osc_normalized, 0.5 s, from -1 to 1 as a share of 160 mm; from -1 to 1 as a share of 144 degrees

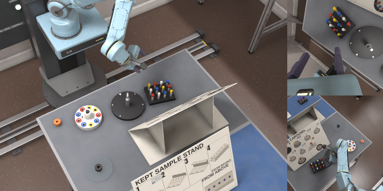R 620 111 185, 16 52 -84, 63 -71 -31, 72. Camera 1476 -425 1445, -47 32 -82, 52 85 3

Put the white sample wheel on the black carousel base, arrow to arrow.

[0.231, -0.695, -0.186, 0.028, -0.080, -0.021, -1.00]
